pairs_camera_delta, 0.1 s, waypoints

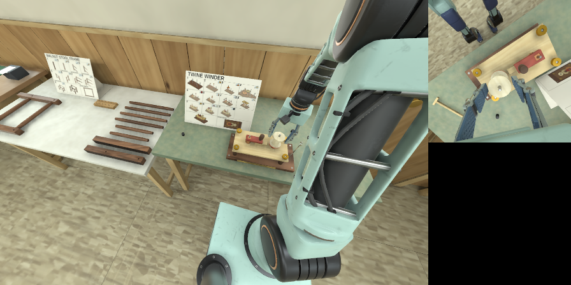R 301 -30 659, 0 57 82, -86 -42 29, 66. Base. Camera 692, 0 -57 -82

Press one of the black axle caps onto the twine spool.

position x=+0 y=+0 z=+0 rotation rx=+0.1 ry=-0.2 rz=-0.3 grip=+1 | base forward=+0 left=+1 turn_left=+0.0
